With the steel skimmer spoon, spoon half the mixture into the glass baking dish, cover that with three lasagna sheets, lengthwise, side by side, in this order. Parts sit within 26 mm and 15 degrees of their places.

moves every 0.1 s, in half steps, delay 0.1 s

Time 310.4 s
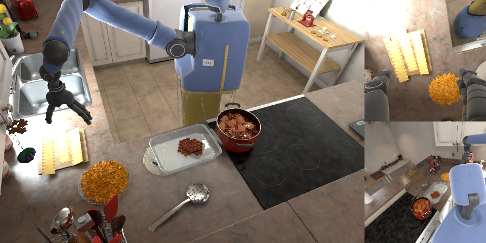C545 R374711462500600500600500509152t500408677i515590678m485590678e381612571

R503496503
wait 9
B499499495
B495495481
B490491464
B486488449
B483486440
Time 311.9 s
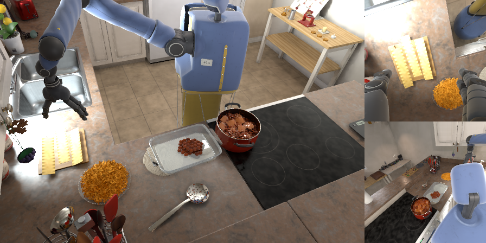C545 R364711474500600501600500503152t500408677i515590678m485590678e376612584

B482485437
B483486439
B486488449
B489491463
B494496481
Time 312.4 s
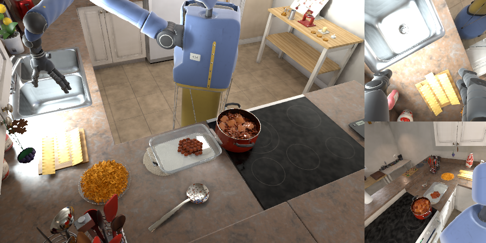C545 R330710528500600500598500482152t500408677i515590678m485590678e366612631

hold
hold
hold
hold
hold
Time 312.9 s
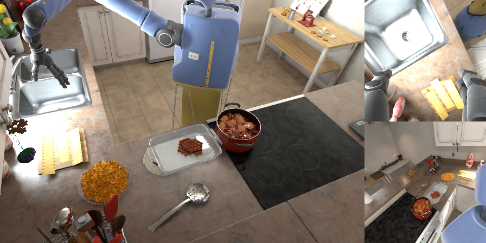C545 R327711536500600500598500478152t500408677i515590678m485590678e365612639

hold
hold
hold
hold
R501496504
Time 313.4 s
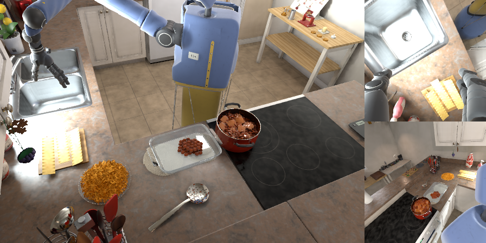C545 R327711536500600500598500478152t500408677i515590678m485590678e365612639

hold
R501498504
R503498503498500501500
R502498506497500499500
hold
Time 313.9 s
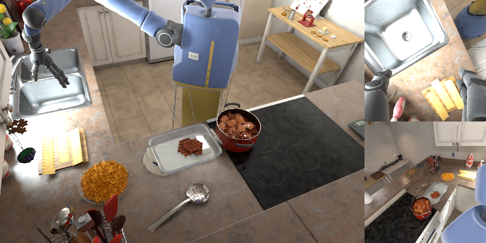C545 R326711537500600500598500478152t500408677i515590678m485590678e365613640

R502498506497500499500
R502498506
R501498508497500499500
R501500508497502499500
R501502508497502499500
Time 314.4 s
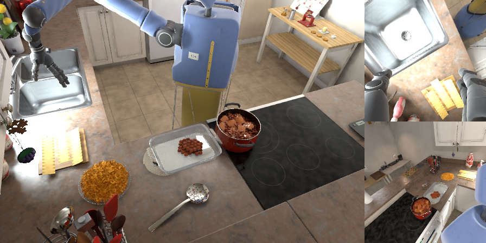C545 R326711538501600498598498478152t500408677i515590678m485590678e364614642

R501502508497500499500
R501500508496500499500
R501500508496500499500
R499502509496500499500
R501504508495500497500
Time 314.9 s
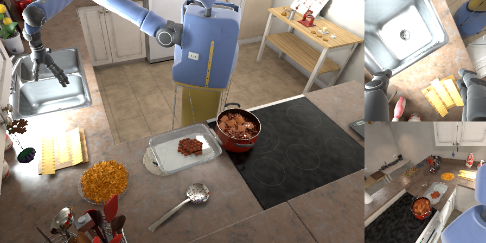C545 R325712540502600494597496478152t500408677i515590678m485590678e363618647

R500504506
R501504508495500497500
R502504506495500497500
R502504506495500497500
R502506506495500497500
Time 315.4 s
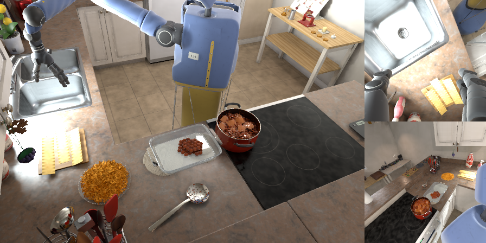C545 R325714541505599490597493478152t500408677i515590678m485590678e361623652

R504508505495500497500e488536515
R505506503493498498500e488536515
R505508503493498498500
R505508503495498497500e489534512
R508510497494498496500e487542511
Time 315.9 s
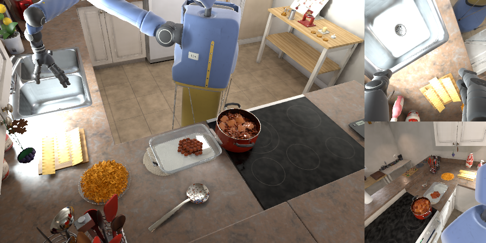C545 R325717542507599485597490479152t500408677i515590678m485590678e360630657

R509510495492498496500e489538510
R509510495492498496500e489540510
R511510494492498496500e488542508
R510510492492498496500e489540504
R511510490493498498500e489540506
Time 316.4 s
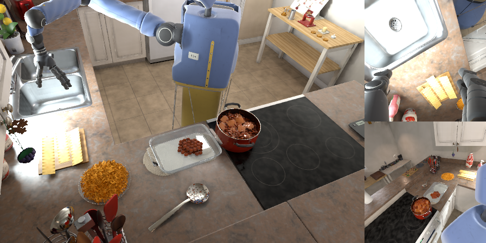C545 R326721540511597478597485482152t500408677i515590678m485590678e357640660

R514510487493496498500e489544504
R516508486492496496500e489546504
R518510483492496496500e489544498
R516508480490496497500e490540497
R519510476490494497500e489544493
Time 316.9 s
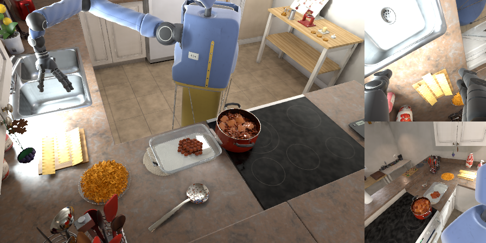C545 R329724536515595472597481486152t500408677i515590678m485590678e355650662

R521506476490494497500e489546493
R523506473490494497500e489548493
R524504471490494497500e490544489
R526504466490494497500e490542482
R528502465491494499500e491538480
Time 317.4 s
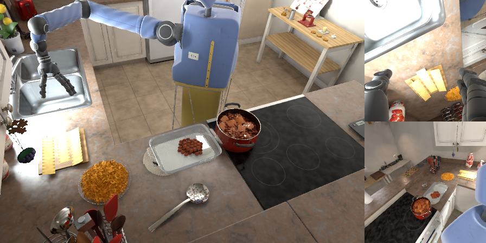C545 R335727528520591465597477494152t500408677i515590678m485590678e352663660

R530502464491492499500e491540480
R531500462490492497500e491540480
R535500459490490497500
R538500456490488497500
R542502454492488496500
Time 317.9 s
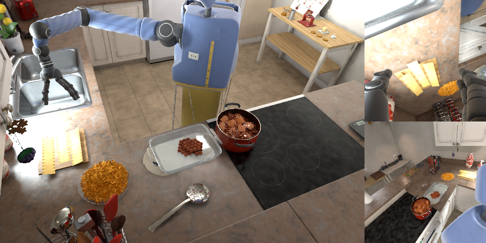C545 R342728518524588460597475502152t500408677i515590678m485590678e350671655

R547504450492488496500
R550504449490486497500
R554504448490484497500e493534462
R558504447490482497500
R562504445492482496500
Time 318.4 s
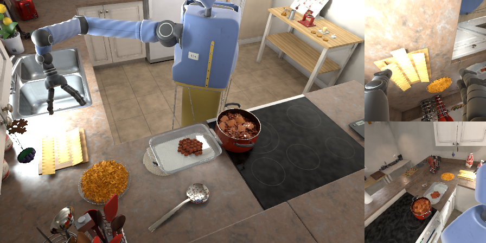C545 R354730504532584457595472517152t500408677i515590678m485590678e347681645

R565504444492482496500
R569500443493480498500e497512446
R570498445491480499500e496492451
R583492438491476499500e499490441
R595490430489472499500e498496427
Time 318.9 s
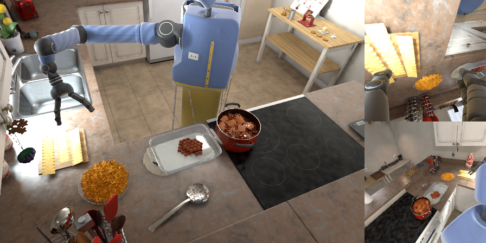C545 R369731491541581458590472533152t500408677i515590678m485590678e347689631

R595490430490472501500e501502422
R592482435490474501500e501498422
R584480444492476503500e507500428
R576482455492478503500e507494439
R576480457492478503500e509492438
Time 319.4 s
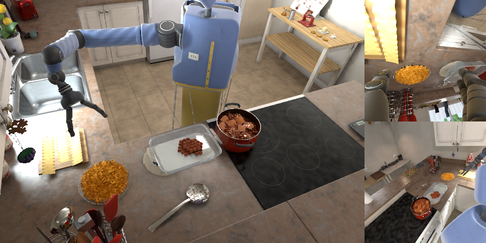C545 R391729474549578462580476554152t500408677i515590678m485590678e347688612

R577478459492480503500e506488437
R575476460493480504500e511484439
R574474462492480507500e510476442
R573472465492480507500e512474443
R574470469494478506500e516472442
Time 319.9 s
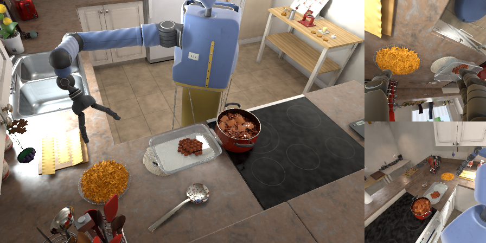C545 R411724463553578467569483570152t500408677i515590678m485590678e350683595

R571472472494480506500e515472444
R569470472494480506500e516470446
R568466475492480509500e520460447
R564474478493482511500e519464451
R561468479494482508500e519458456
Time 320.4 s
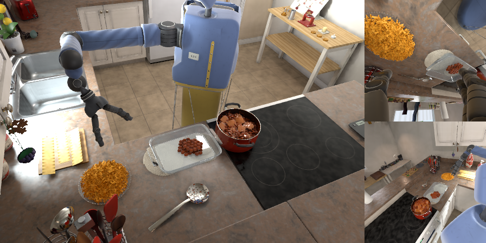C545 R429717454553580473555492583152t500408677i515590678m485590678e354674579

R559470482494482508500e523456454
R556470485495482510500e522456459
R554470486493484511500e523454463
R553470488493484511500e524454464
R549472490496484512500e526452464
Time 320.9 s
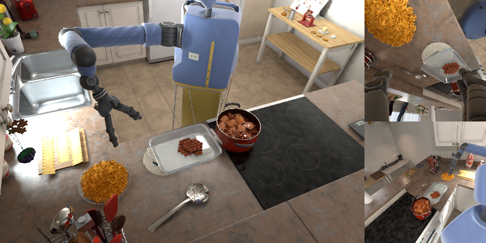C545 R444710449550583477541501591152t500408677i515590678m485590678e360662567

R545474491496486512500e525454468
R544476492496486512500e526450472
R539478495496486512500e527450474
R535478497496486514500e528450476
R532484495496486514500e528454476
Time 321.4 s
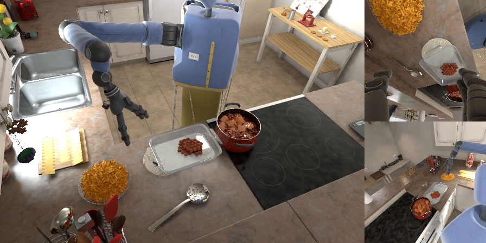C545 R455704447544588480527508596152t500408677i515590678m485590678e368648559

R528488497496486514500e528456478
R522492497497486516500e528454482
R516498499497488516500e530452483
R512504498499488517500e530454483
R504510501500486519500e532456483
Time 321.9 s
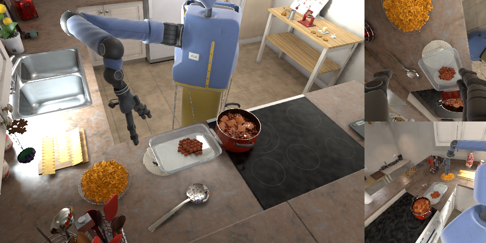C545 R461702445534592482513514598152t500408677i515590678m485590678e376634554

R497516499498486520500e531458485
R489522499499488522500e531460485
R484524501501488521500e531462485
R480524503503488520500e530464488
R476524504502488518500e528468488
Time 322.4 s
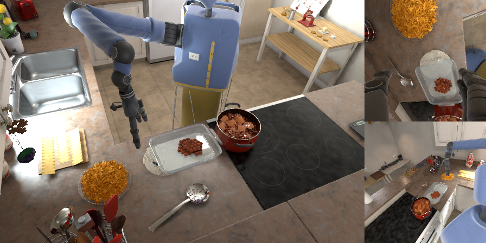C545 R458708445520597486498515599152t500408677i515590678m485590678e384622550

R476520504502490518500e526472489
R474518505502490518500e525474492
R472516505502492518500e525474492
R472514505501492516500e523476492
R474510505501492515500e521478493
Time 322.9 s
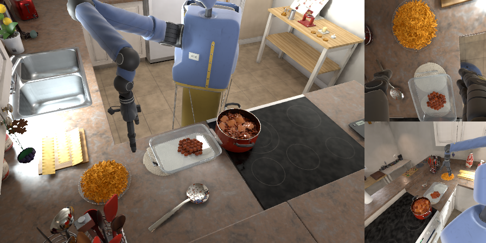C545 R450715445505599489486511598152t500408677i515590678m485590678e391614548

R475508506503494514500e521480493
R475506506503494514500e519482494
R476502504502494512500e517484494
R479502505501494510500e515486495
R481502506501496510500e515488495
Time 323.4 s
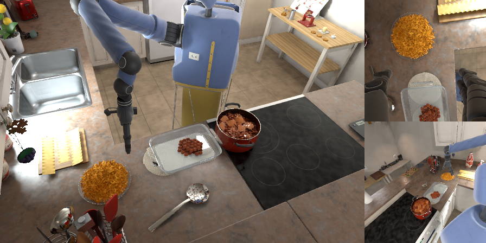C545 R442717446494599491479508597152t500408677i515590678m485590678e396607547

R483500506501496510500e513490496
R485498505503498508500e511492496
R489498504502498506500e509494495
R491500503502498506500e507498496
R492498503e505500496
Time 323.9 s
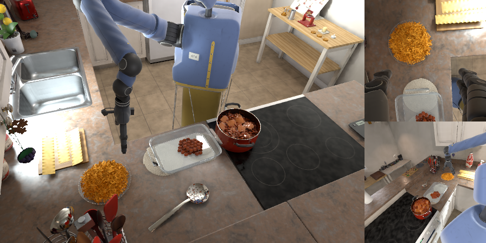C545 R437718447488599493475504597152t500408677i515590678m485590678e399604547

R494498502499498504500
R499496503
hold
hold
hold
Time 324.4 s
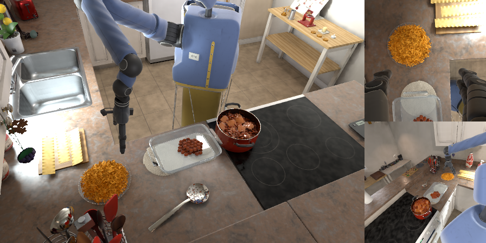C545 R435719447485599493474503596152t500408677i515590678m485590678e400603547

hold
hold
R503494503
R504494505
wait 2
R506498498t500501500i500499500m500499500
R528502482500496500500t500509500i500491500m500491500
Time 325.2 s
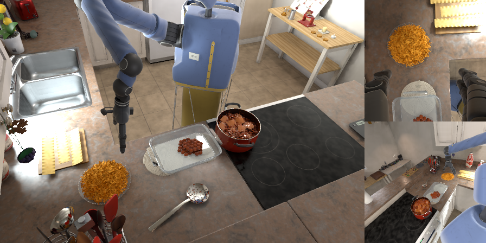C545 R435718448485599492474503596152t500408677i515590678m485590678e400603548

R555508462502492499500t500512500i500488500m500488500
R574512445503490501500t500511500i500489500m500489500
R583514438501490502500t500508499i500490499m500490499e567508431
R583514440499488503500t500506500i500489500m500489500e570510434
R583514440498488501500t500506500i500489500m500489500e569516436
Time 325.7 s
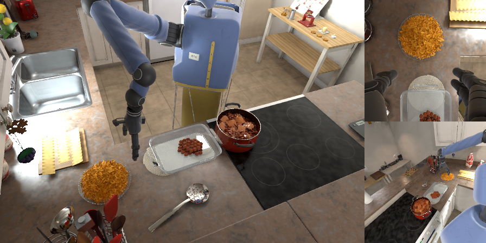C545 R451721435485599493467502594128t500423677i515574678m485574678e412604535

R583514440498488501500t500506500i500488500m500488500
R583514438500488500500t500507500i500489500m500489500
R583514438500488500500t500508500i500489500m500489500
R584516438498488501500t500508500i500488500m500488500
R584514438498486501500t500509500i500488500m500488500
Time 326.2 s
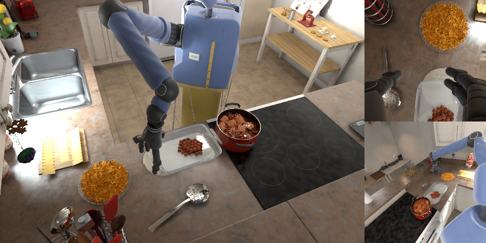C545 R475727416485599492455501589097t500435677i515555678m485555678e437609516

R583514440498486501500t500509500i500488495m500488495e588526447
R583514438498488501500t500509499i500488488m500488488
R583516438498488501500t500509500i500487483m500487483
R583518440498488501500t500509499i500489487m500489487
R580524443499488503500t500512492i500490493m500490493
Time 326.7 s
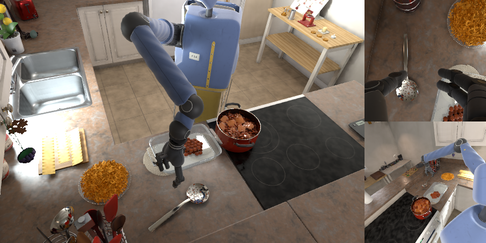C545 R494731401486599491446500584066t500447677i515535664m485535664e456615505

R574540450499490503500t500512487i500497498m500497498
R564562457498492501500t500512484i500495500m500495500
R545582472498494501500t500511489i500497500m500497500e534586463
R528590488498496501500t500509495e511584469
R513582500t500507499
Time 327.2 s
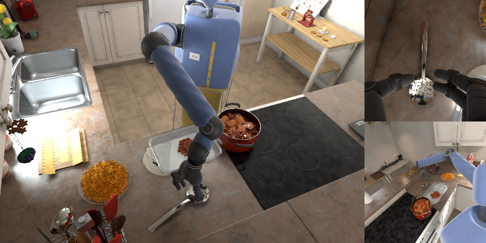C545 R511750389486598491439499580037t500468659i515527660m485527660e476634494

R505558503t500498503i500496498m500496498
R504530505t500494502i500499500m500499500
Rt500502499
hold
Ri500501500m500501500
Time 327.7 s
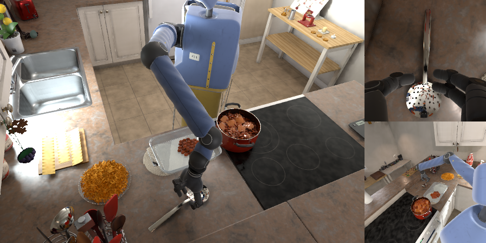C545 R512758389485598490439499579035t500468660i515526660m485526660e476639492

hold
hold
R501500502
hold
R501498502
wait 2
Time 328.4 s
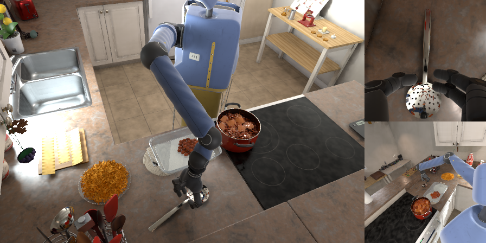C545 R511758389486598490439499579032t500472659i515526660m485526660e475639492

hold
R500508500
R497520499
R497528499500498500500
R497524497
R497522497
R497520499e497534492
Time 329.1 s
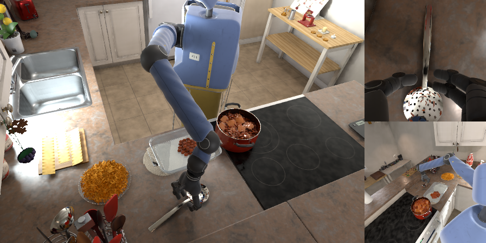C545 R510764388486598490439499579032t500472659i515526660m485526660e475643491

R500514500e497532492
R501504502
hold
hold
hold
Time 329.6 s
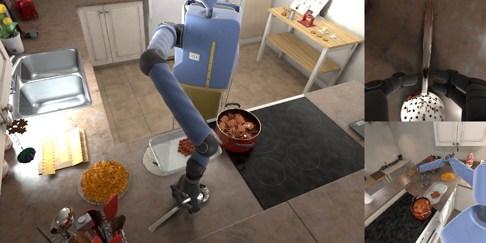C545 R510767388486598490439499579032t500472659i515526660m485526660e474646490

hold
Rt500505500i500495500m500495500
hold
Ri500495500m500495500
Rt500503500i500495500m500495500
Rt500503500i500495500m500495500
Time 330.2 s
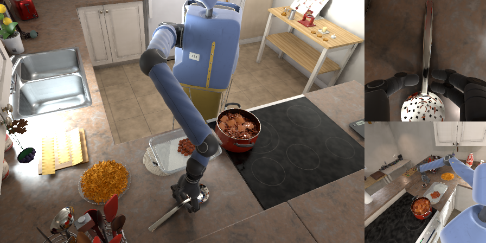C545 R510767388486598490439499579023t500476659i515522660m485522660e474646490

Rt500503500i500495500m500495500
Rt500504500i500495500m500495500
Rt500504500i500495500m500495500
Rt500504500i500495500m500495500
Rt500504500i500495500m500501500
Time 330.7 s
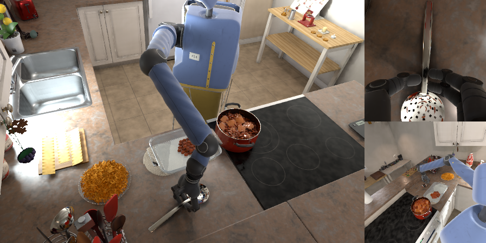C545 R510767388486598490439499579011t500481659i515515660m485515660e474646490

Rt500499499i500495500
Rt500500499i500499500m500499500
Rt500503498i500498498m500496499
Rt500507497i500497498m500493498
Rt500508496i500495497m500494497
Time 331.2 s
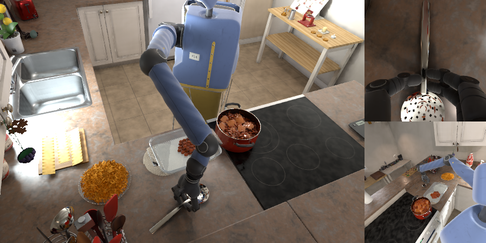C545 R510767388486598490439499579008t500482659i515511660m485514660e474646490

hold
Ri500494496m500494497
Rt500507497
hold
hold
R503492501
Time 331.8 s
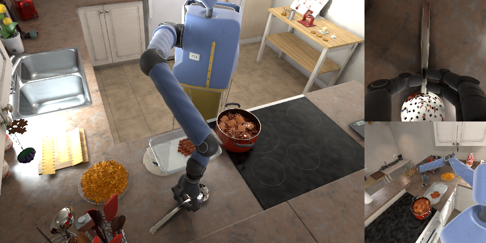C545 R510767388486598490439499579006t500484658i515511660m485513660e474646490

R503488501
R501484502
R501480504t500504499i500494497m500496499
R503470501t500501500i500496498m500498499
R503464501
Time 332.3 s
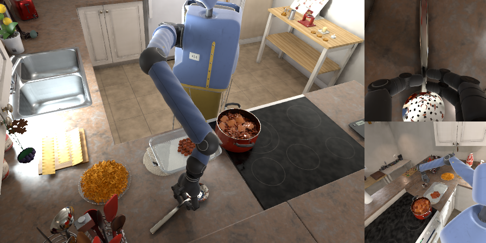C545 R510764388486598490439499579004t500485658i515511660m485512660e474645490

R503474503
hold
hold
hold
R503462501
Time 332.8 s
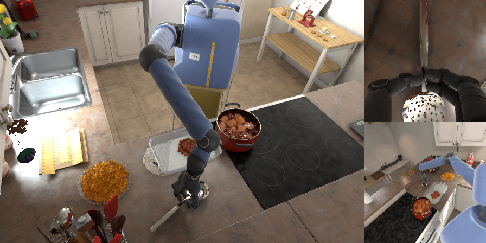C545 R510760388486598489439500579005t500484659i515511660m485512660e474642491

R503424503
R504396507
R510394516
R521404537500504500500
R533422561501510502500
